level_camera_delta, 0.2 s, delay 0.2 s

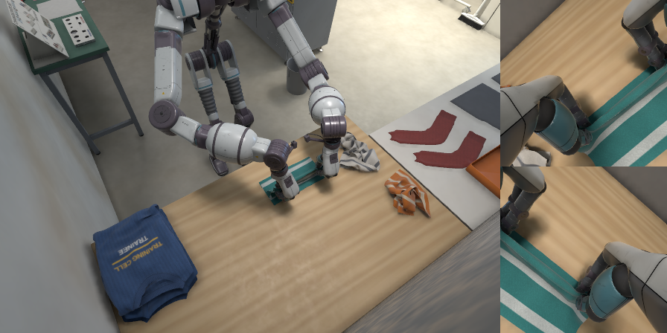R 124 1118 635, -23 93 29, 57 37 -73, 0, tips 21 43 152, 30 61 154, 6 57 153. L 298 1116 734, -14 93 34, -35 -37 86, 0, tips 21 -42 152, 28 -60 154, 6 -56 152. Base. Camera 1971, 0 83 56, 100 0 0

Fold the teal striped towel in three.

R501510498503500503500t503523491i498483492m501494497 L502511499504500501500t503476491i500518492m501505497 B500500500
